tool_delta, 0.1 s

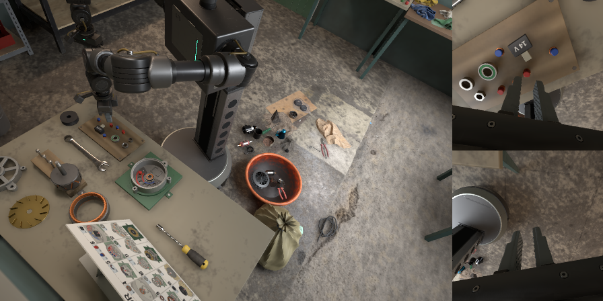R -463 851 1029, 0 100 0, -95 0 30, 18. L -329 900 730, 0 100 0, -25 0 97, 20. Base. Camera 973, 15 81 56, 98 -18 0

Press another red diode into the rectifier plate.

R500500500 L501499506500500500500 B500500500
